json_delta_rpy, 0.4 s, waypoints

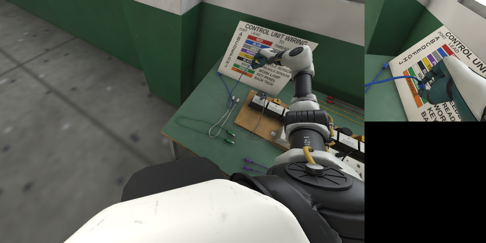R 608 -561 156, 32 6 -94, 95 1 33, 2, tips 14 35 125, 16 59 125, 7 45 64, -10 43 57, -22 42 52. Base. Head -12 57. Camera 95 -21 614, 46 -11 -88, -21 -98 1

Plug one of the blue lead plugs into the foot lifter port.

{"arm": {"position": {"x": 0.4, "y": 2.0, "z": 0.0}, "rotation": {"roll": -0.2, "pitch": 0.0, "yaw": 0.0}, "grip": 0.00, "thumb": {"thumb_x": 2.0, "thumb_y": 10.0, "thumb_z": -3.0}, "index": {"index_x": 1.0, "index_y": -7.0, "index_z": -2.0}, "middle": {"middle_x": 0.0, "middle_y": 0.0, "middle_z": 0.1}, "ring": {"ring_x": -0.1, "ring_y": 0.1, "ring_z": 0.0}, "little": {"little_x": 0.5, "little_y": -0.9, "little_z": -0.5}}, "base": {"forward": -8.8, "left": -8.8, "turn_left": 0.0}}
